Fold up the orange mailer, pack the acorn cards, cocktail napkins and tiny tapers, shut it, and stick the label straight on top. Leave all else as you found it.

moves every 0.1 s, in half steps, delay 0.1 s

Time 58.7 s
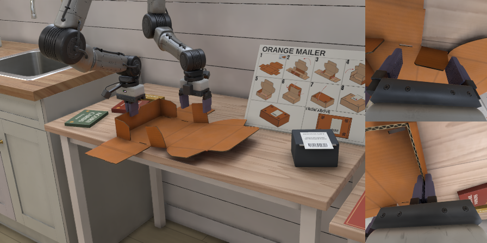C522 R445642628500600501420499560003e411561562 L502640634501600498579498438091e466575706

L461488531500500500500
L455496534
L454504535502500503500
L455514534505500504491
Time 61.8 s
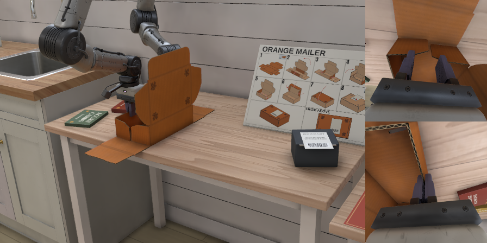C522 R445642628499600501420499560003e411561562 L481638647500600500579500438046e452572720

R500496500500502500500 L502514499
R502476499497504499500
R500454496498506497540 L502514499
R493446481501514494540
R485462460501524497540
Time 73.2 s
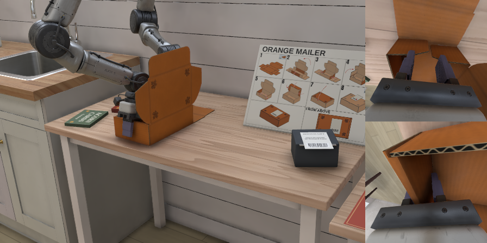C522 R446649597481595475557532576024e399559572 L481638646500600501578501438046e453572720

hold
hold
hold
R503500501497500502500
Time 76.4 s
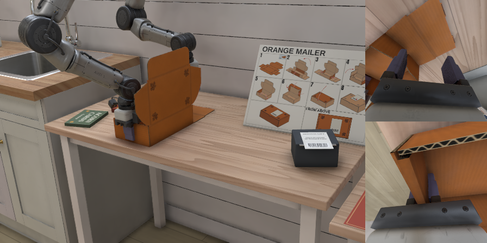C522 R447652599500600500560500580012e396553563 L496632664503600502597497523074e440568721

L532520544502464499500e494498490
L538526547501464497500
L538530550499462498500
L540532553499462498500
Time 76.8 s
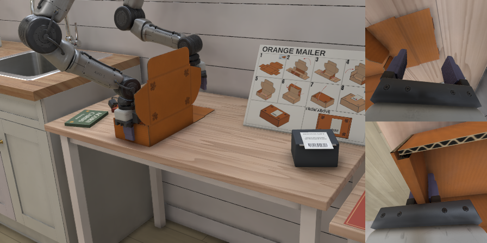C522 R447652599500600500560500580012e396553563 L502637673503600503588496548074e439568720

L541532552502462499500
L541530552502462499500
L538532550501464497500
L527534537501474497500
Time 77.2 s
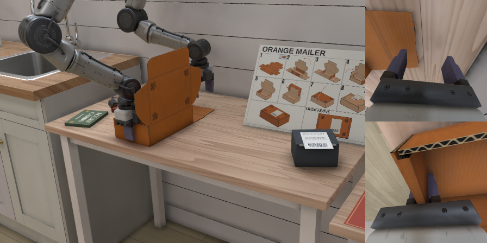C522 R447652599500600500560500580012e396553563 L512644685503600504569495572074e442570718

L516538523500482500500
L511538514500488500500
L510536513500490500500
L503530505
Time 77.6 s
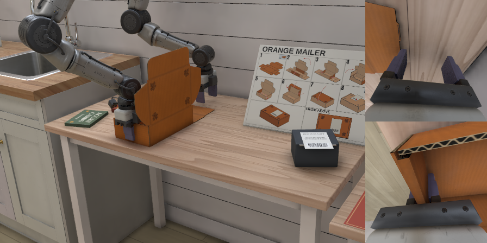C522 R447652599500600500560500580012e396553563 L514651688503600504561495579074e445571717

L496522498
L490512487
L490502483
L489492486
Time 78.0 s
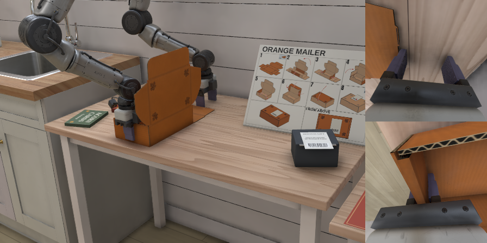C522 R447652599500600500560500580012e396553563 L514655687503600504560495580073e446571716

L493484493
L499490498500500500500
L503500505
L503508505
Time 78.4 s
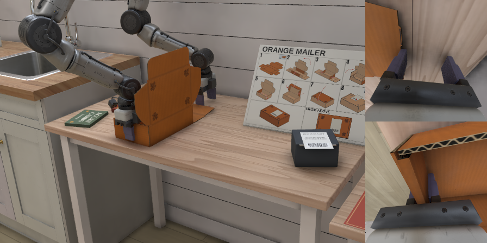C522 R447652599500600500560500580012e396553563 L513653687503600505560494580074e445571715

L501512502
L496502493
L492484486
L489468486
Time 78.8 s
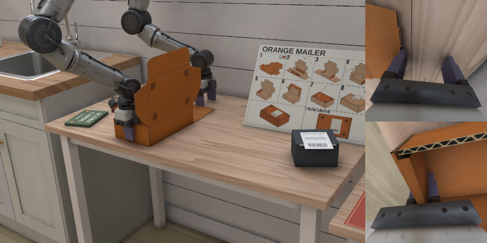C522 R447652599500600500560500580012e396553563 L513654687503600505560494580073e446571715

L488458484
L485444479
L481432472
L473426463
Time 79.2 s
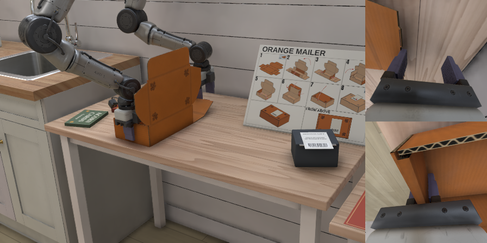C522 R447652599500600500560500580012e396553563 L511644684503600505560494580073e441570715

L468426456
L459428445497500502500
L452434438
L447448429495500503500
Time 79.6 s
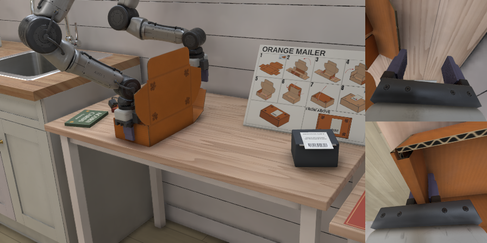C522 R447652599500600500560500580012e396553563 L504629675503600504560495580074e433566711

L446464428495500503500
L448490431495500503500e481488481
L451516436e493496493
L453532439499500503500e501502494
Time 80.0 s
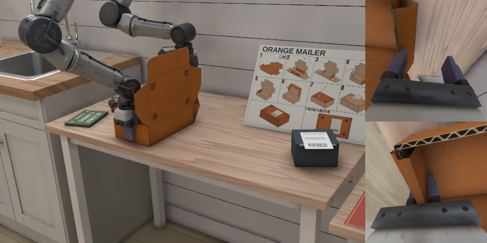C522 R447652599500600500560500580012e396553563 L494623660501600501560499580074e427563705

L453538439e510506496
L457542445e510506494
L462548453e518508496
L473554467e528514504
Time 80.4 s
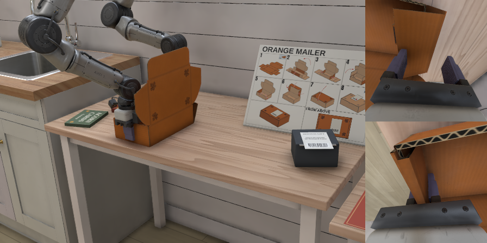C522 R447652599500600500560500580012e396553563 L484633647500600500560500580074e429564703

R500510500 L487560487e532516506
L499558503
L505556509500500500482
L506546510
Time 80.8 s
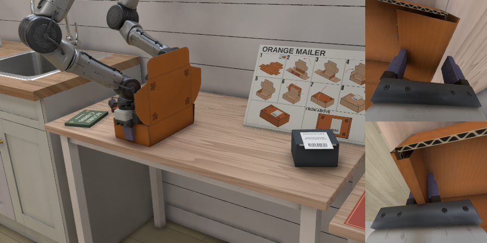C522 R447652599500600500560500580012e396553563 L482644645500600500560500580074e435567704

L505530509500500500460
L502520503500500500460
L503516505502500499460
L503508505502500499460
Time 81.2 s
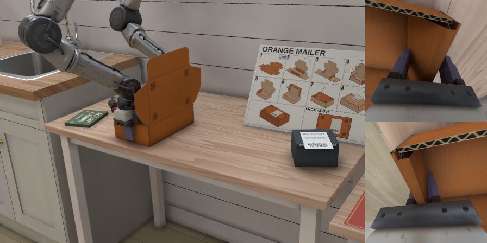C522 R447652599500600500560500580012e396553563 L483649646500600500560500580058e436567704

hold
hold
L503498505500502500474
hold
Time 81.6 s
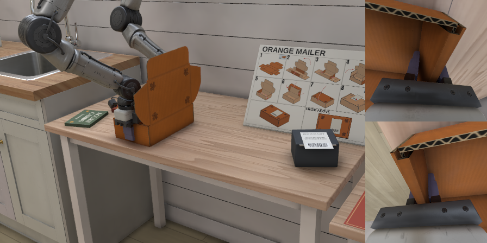C522 R447652599500600500560500580012e396553563 L482650645500600500560500580023e437568703

L505500509
L504502507503500498500
L504506507
L503514505
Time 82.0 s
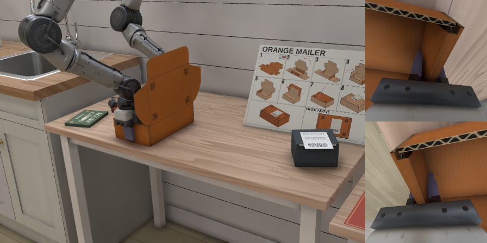C522 R447652599500600500560500580012e396553563 L483650646499600498560502580018e437568704

L503520505
L503520505
L503526505
L503530505
L503532505
L503534505
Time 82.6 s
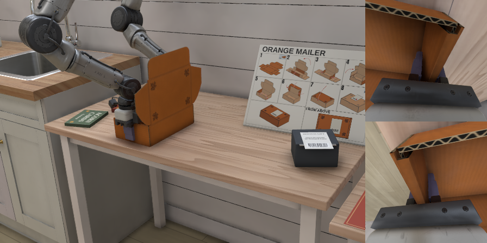C522 R447652599500600500560500580012e396553563 L483651646499600498560502580018e438568703

hold
L503536505
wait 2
L503522505505500497510
L503508505507500496507
L503498505516500488500
L503488505528502480491
